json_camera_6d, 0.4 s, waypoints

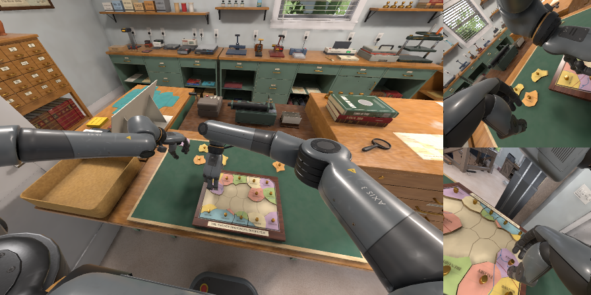R -25 149 635, -2 73 68, -26 66 -71, 26, tips 17 25 123, 26 69 124, 6 67 124, -13 40 62. L -184 27 672, 0 71 71, -62 55 -56, 27, tips 17 -25 124, 25 -68 124, 6 -68 124, -13 -41 66. Base. Camera 1441, 0 -71 -71
{"right": {"position": [-0.025, 0.149, 0.635], "rotation": [0.966, 0.189, -0.179, -0.260, 0.658, -0.707], "gripper": 0.026, "thumb": [0.017, 0.025, 0.123], "index": [0.026, 0.069, 0.124], "middle": [0.006, 0.067, 0.124], "ring": [-0.013, 0.040, 0.062]}, "left": {"position": [-0.184, 0.027, 0.672], "rotation": [0.785, 0.438, -0.439, -0.620, 0.553, -0.556], "gripper": 0.027, "thumb": [0.017, -0.025, 0.124], "index": [0.025, -0.068, 0.124], "middle": [0.006, -0.068, 0.124], "ring": [-0.013, -0.041, 0.066]}, "base": [0.000, 0.000, 0.000]}

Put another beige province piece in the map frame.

{"right": {"position": [0.032, 0.118, 0.635], "rotation": [0.789, 0.438, -0.431, -0.614, 0.536, -0.579], "gripper": 0.027, "thumb": [0.017, 0.025, 0.123], "index": [0.026, 0.068, 0.124], "middle": [0.006, 0.068, 0.124], "ring": [-0.013, 0.040, 0.067]}, "left": {"position": [-0.111, 0.022, 0.699], "rotation": [0.714, 0.493, -0.497, -0.700, 0.503, -0.507], "gripper": 0.028, "thumb": [0.017, -0.025, 0.124], "index": [0.026, -0.069, 0.124], "middle": [0.006, -0.069, 0.124], "ring": [-0.013, -0.041, 0.066]}, "base": [0.000, 0.000, 0.000]}
